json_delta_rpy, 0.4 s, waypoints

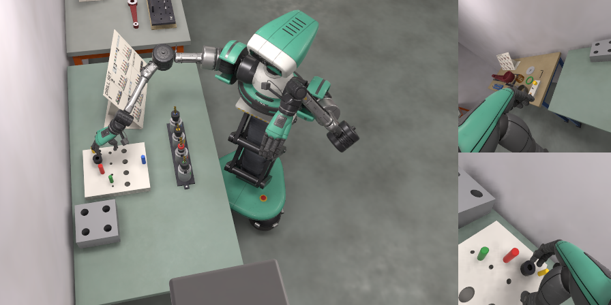R 593 -516 139, -2 0 -100, 72 -70 -1, 52, tips 15 13 125, 24 81 126, 6 81 125, -10 40 66, -21 39 59. L 437 153 539, 0 0 -100, -100 0 0, 96, tips 15 12 123, 21 -106 124, 4 -106 125, -13 -107 122, -28 -104 102. Base. Camera 1299 337 1834, -49 -19 -85, -47 88 8

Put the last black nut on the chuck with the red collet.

{"right": {"position": {"x": 23.4, "y": -58.3, "z": -23.8}, "rotation": {"roll": -0.3, "pitch": -0.7, "yaw": 4.3}, "thumb": {"thumb_x": -0.2, "thumb_y": -0.8, "thumb_z": 0.1}, "index": {"index_x": 0.2, "index_y": -0.4, "index_z": -0.5}, "middle": {"middle_x": -0.6, "middle_y": 0.5, "middle_z": -0.1}, "ring": {"ring_x": 0.0, "ring_y": 0.1, "ring_z": 0.1}, "little": {"little_x": 0.2, "little_y": -0.1, "little_z": -0.1}}, "left": {"position": {"x": 0.3, "y": 0.5, "z": -0.2}, "rotation": {"roll": 0.0, "pitch": 0.1, "yaw": 0.0}}}
